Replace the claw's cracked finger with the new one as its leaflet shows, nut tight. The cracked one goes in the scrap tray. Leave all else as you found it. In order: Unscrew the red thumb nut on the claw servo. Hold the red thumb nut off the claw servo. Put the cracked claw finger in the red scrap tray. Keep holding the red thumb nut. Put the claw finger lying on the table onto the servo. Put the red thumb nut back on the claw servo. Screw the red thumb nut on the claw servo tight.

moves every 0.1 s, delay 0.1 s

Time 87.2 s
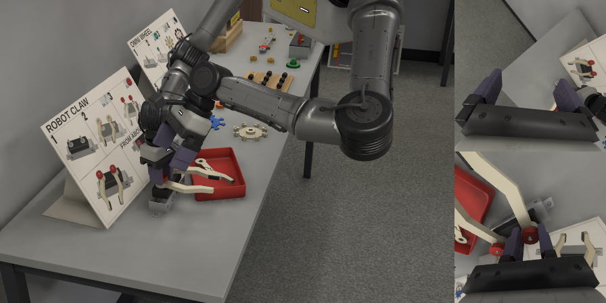C529 R460706575500600500440500420028e474655655 L472657519450584477458500591094e564621487

hold
R500501499500502500514
hold
hold
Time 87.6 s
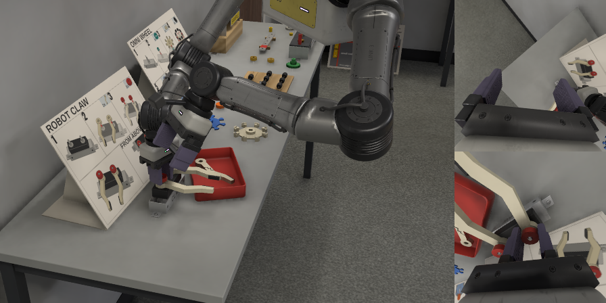C529 R460706575500600500436500423028e475656655 L472657519450584477458500591094e564621487

hold
R501498500500500500504
R501488500e494497502
R500475501499500500540e491495505
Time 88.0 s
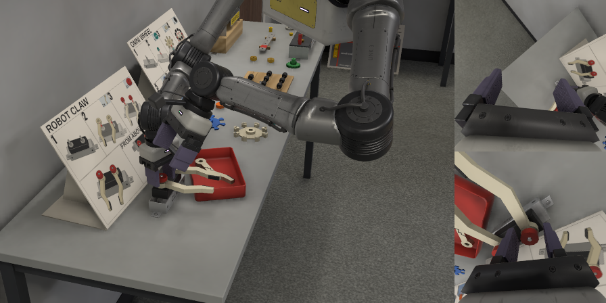C529 R460706575500600500435500424046e475656655 L472656519450583477458500591094e564621487

R501462504496500503540e490496512
R505455509492500506539
R511454515486500509500
R514456520482500512500
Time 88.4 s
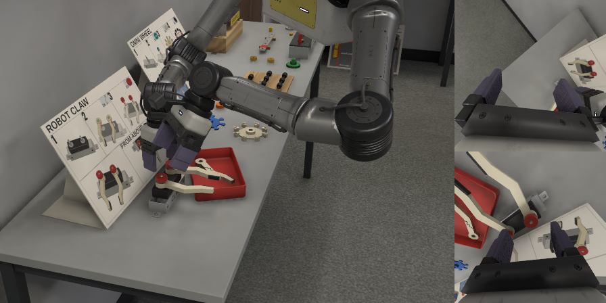C529 R461692576496600494436493424073e471654660 L472656519450583477458500591094e564621487

R516458524479500514500
R516460524479500515500e504502548
R513467519482499512500
R509476513487499509500
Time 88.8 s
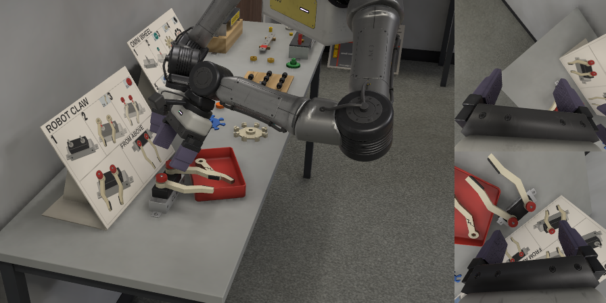C529 R467675585478592468440461430094e473656678 L472656519450584477458500591094e564621487

R505487506493500505500
R502495502497500502500
R500500500
hold
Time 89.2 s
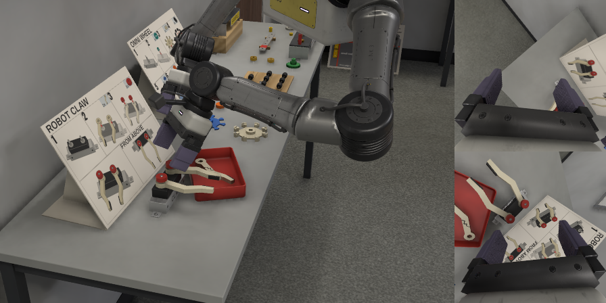C529 R470668589471585456444448436094e474656685 L472657519450584477458500591094e564621487

hold
hold
hold
hold
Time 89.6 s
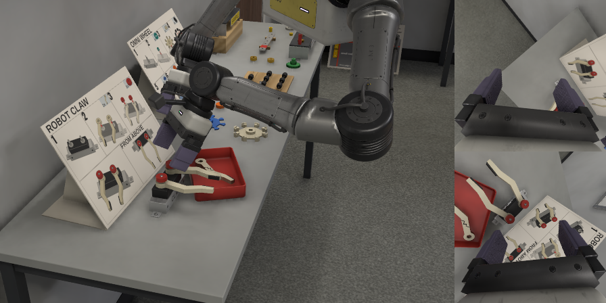C529 R470668589471585456444448436094e474656686 L472656519450583477458500591094e564621487

hold
hold
hold
hold
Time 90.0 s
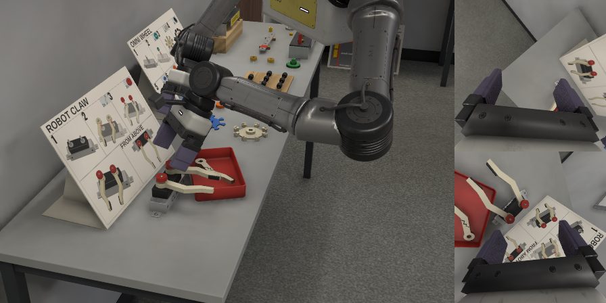C529 R470668589471585456444448436094e474656686 L472656519450583477458500591094e564621487

done
